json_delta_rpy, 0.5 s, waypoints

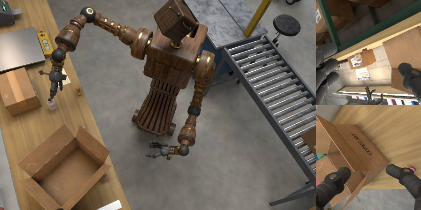R 613 -562 1227, 68 9 -73, -68 -28 -67, 48, tips 0 -34 145, 23 100 132, 0 32 147, -23 100 132. L 603 82 914, 20 -90 -40, 92 2 40, 83, tips 0 51 145, 23 -50 147, 0 -50 147, -23 -50 147. Camera 1238 115 2655, -49 -5 -87, -33 93 13

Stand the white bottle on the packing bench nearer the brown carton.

{"right": {"position": {"x": 59.7, "y": -62.9, "z": -26.4}, "rotation": {"roll": 17.2, "pitch": -13.4, "yaw": -20.1}, "grip": 0.39, "thumb": {"thumb_x": 0.0, "thumb_y": -0.4, "thumb_z": 0.4}, "index": {"index_x": 0.0, "index_y": 2.9, "index_z": -2.8}, "middle": {"middle_x": 0.0, "middle_y": 0.3, "middle_z": 0.1}, "ring": {"ring_x": 0.0, "ring_y": 2.9, "ring_z": -2.8}}, "left": {"position": {"x": 70.3, "y": -145.3, "z": -71.5}, "rotation": {"roll": -17.3, "pitch": 22.2, "yaw": 9.5}, "thumb": {"thumb_x": 0.0, "thumb_y": 0.1, "thumb_z": -0.1}, "index": {"index_x": 0.0, "index_y": -0.4, "index_z": 0.0}, "middle": {"middle_x": 0.0, "middle_y": -0.3, "middle_z": 0.0}, "ring": {"ring_x": 0.0, "ring_y": -0.3, "ring_z": 0.0}}}
